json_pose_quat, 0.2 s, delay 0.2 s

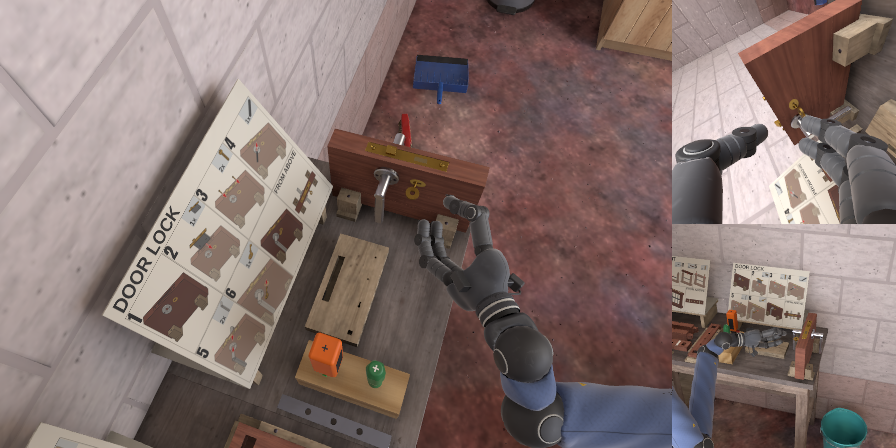R 716 -337 1003, 94 -29 -19, 0 56 -83, 39, tips 0 -32 176, 15 30 178, -15 30 178. Base. Camera 471 18 1769, 40 -23 -89, -58 -81 -5
{"arm": {"position": [0.716, -0.337, 1.003], "rotation": [0.506, -0.267, 0.725, -0.384], "gripper": 0.039, "thumb": [0.000, -0.032, 0.176], "index": [0.015, 0.030, 0.178], "middle": [-0.015, 0.030, 0.178]}, "base": [0.000, 0.000, 0.000]}

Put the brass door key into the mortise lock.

{"done": true}
